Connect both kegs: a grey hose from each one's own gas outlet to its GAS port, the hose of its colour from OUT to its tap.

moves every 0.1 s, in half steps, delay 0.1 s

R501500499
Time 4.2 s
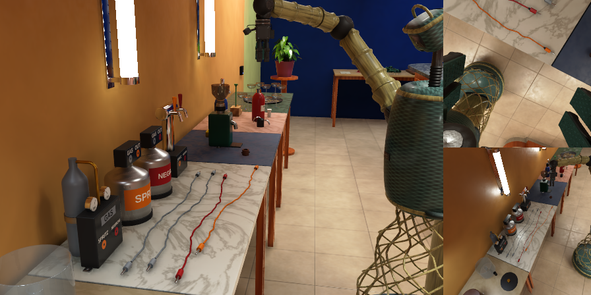C516 R544536734501600500501500600112e644503797

B501500502
B503500507
B506500514
R497500497 B510500521
R496500496 B513500528
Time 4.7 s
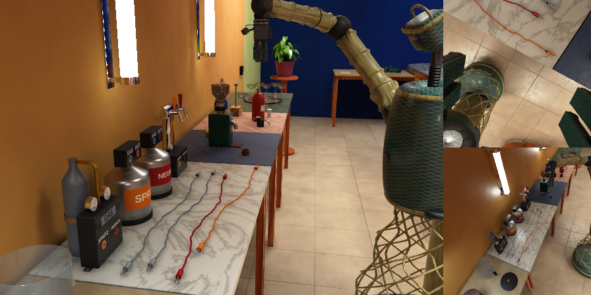C516 R540536729500600500498500600112e640503796

B516501535
B519501542
R499500496 B522501546
R499500496 B525501551
B527501558
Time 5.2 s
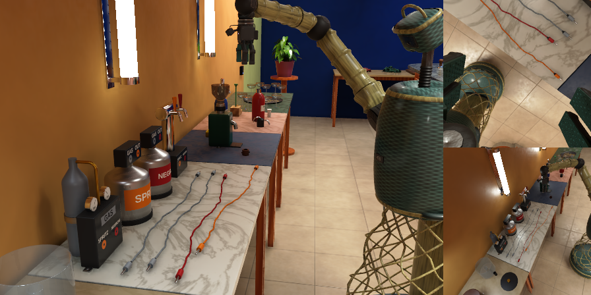C516 R520536696500600500481500598112e605502778

B529502563
R501500496 B532502568
B534502570
B535502573
B536503577
